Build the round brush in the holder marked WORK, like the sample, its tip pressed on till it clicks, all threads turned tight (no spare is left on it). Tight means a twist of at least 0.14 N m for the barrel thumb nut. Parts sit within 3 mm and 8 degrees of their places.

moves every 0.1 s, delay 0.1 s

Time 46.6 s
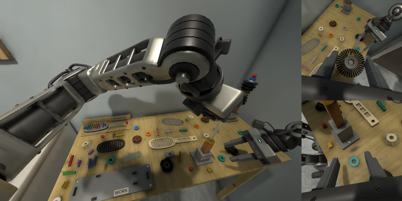C535 R581607306434574515523500597052e627535233 L545546302558575532548500412056e453533316

R500500500 L510493502500501500500
hold
L500500500
hold
R500501500500500500486 L502500501
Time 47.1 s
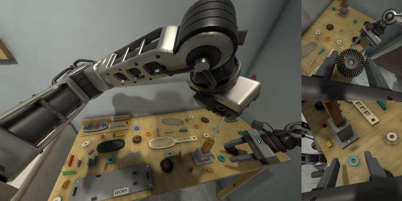C535 R581608306435574515523500597052e627535234 L549543303559575531547500411056e457530316

R497506501 L511499507500499499500
R495512501 L521498513
R494519501 L524499515500499500500
R494522501 L521501513
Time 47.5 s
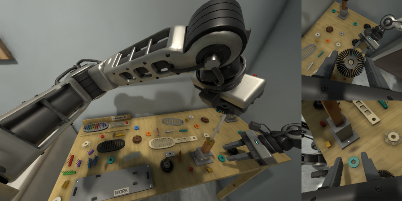C535 R580610306435574515522500597038e627536235 L554543305559574532547500412056e460530315

R496519501 L513506507
R498513500 L504512502
R500506500 L500515500
R500502500500500500487 L499517500
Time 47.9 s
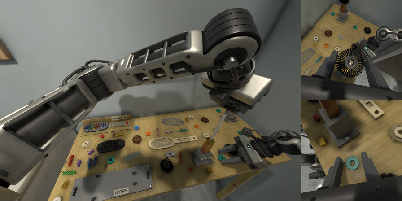C535 R578618307435574515522500597038e626539238 L560545309558575532548500412056e464531314

L500519500
L500521500
L500530500
R500498500500500500495 L499539500
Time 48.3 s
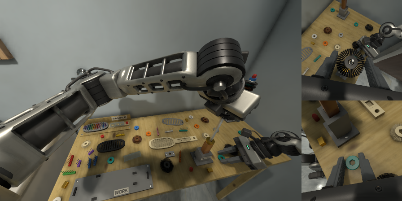C535 R578619307435574515522500597028e626540238 L560554309559574532548500412056e463536315

R500490500 L499544500
R500480500 L500546500
R500466500 L500543500e495521497
R498454499 L500537500e496517497
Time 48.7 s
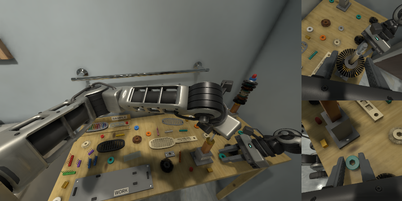C535 R578613306435574515523500597028e627536235 L559575309559574532548500412056e460548314

R497449498 L499527500e498513497
R496449498 L499517500
R495449498e502486487 L500508500
R495448498e501484489 L500502500500499500514
